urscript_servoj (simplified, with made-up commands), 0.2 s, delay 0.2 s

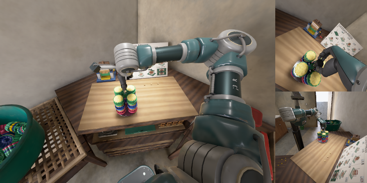R joints 118 54 -105 128 -109 85 -91, 480 -147 223, 0 1 -100, 97 -26 0, 24, tips 15 27 124, 25 65 125, 6 67 125, -10 43 56, -22 42 51. Torso joints 682. Base. Head -28 46. Camera 124 -41 554, 61 -32 -72, -47 -88 0
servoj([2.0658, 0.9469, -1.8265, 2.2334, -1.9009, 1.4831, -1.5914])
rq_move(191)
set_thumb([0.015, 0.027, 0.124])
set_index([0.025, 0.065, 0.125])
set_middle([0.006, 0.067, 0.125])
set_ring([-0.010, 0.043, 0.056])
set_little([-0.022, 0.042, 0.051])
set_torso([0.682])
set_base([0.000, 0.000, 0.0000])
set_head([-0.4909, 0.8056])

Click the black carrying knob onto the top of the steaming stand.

servoj([2.0510, 0.9404, -1.8323, 2.2378, -1.9176, 1.4758, -1.5768])
rq_move(231)
set_thumb([0.018, 0.057, 0.112])
set_index([0.022, 0.048, 0.119])
set_middle([0.006, 0.052, 0.119])
set_little([-0.021, 0.041, 0.051])
set_head([-0.4899, 0.8057])
